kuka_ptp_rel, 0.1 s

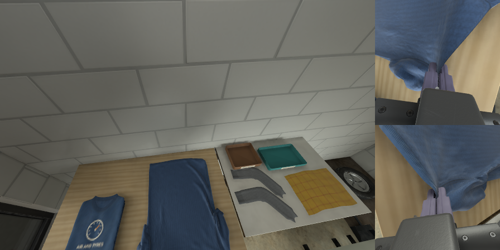R joints 14 45 -121 88 52 -21 -14, 149 -205 60, 54 34 -77, 82 0 58, 5. L joints 14 46 -120 88 52 -20 -14, 148 207 61, 54 -34 -77, -82 0 -58, 6. Torso joints 786. Base. Head -8 48. Camera 238 -11 1038, 66 -9 -74, -14 -99 0

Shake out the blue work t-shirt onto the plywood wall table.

R: PTP_REL {A1 -0.05, A2 -0.11, A3 0.04, A4 -0.25, A5 -0.02, A6 0.06, A7 0.11}
R: GRIP(0.0)
L: PTP_REL {A1 -0.08, A2 -0.16, A3 0.06, A4 -0.33, A5 -0.03, A6 0.10, A7 0.15}
L: GRIP(7.0)
